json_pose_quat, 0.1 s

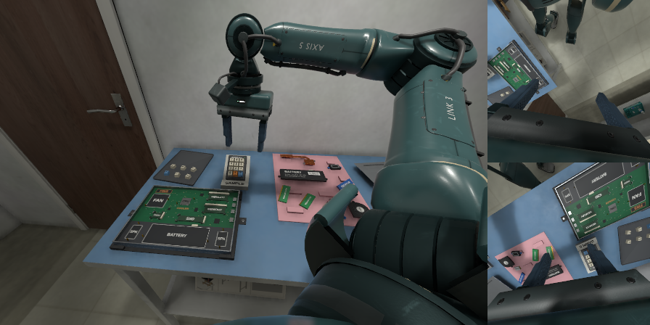R 380 -296 246, 0 1 -100, 85 53 1, 70. L 315 157 402, 0 0 -100, 0 100 0, 110. Base. Head -40 36. Camera 96 -56 453, 62 -52 -58, -64 -77 0
{"right": {"position": [0.380, -0.296, 0.246], "rotation": [0.000, 0.484, 0.875, 0.004], "gripper": 0.070}, "left": {"position": [0.315, 0.157, 0.402], "rotation": [0.000, 0.000, -1.000, 0.001], "gripper": 0.110}, "base": [0.000, 0.000, 0.000], "head": [-0.697, 0.620]}

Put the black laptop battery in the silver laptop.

{"right": {"position": [0.373, -0.355, 0.222], "rotation": [0.001, 0.603, 0.798, 0.004]}, "left": {"position": [0.316, 0.157, 0.401], "rotation": [0.000, 0.000, -1.000, 0.000]}}
